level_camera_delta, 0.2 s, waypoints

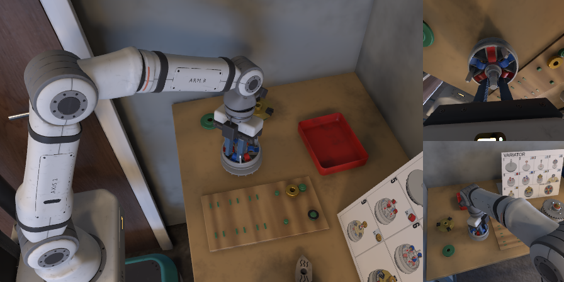R -9 756 567, -13 97 -18, 82 0 -57, 23. Camera 829, -7 78 63, 100 9 0

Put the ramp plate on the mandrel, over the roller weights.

R502482502500500500496
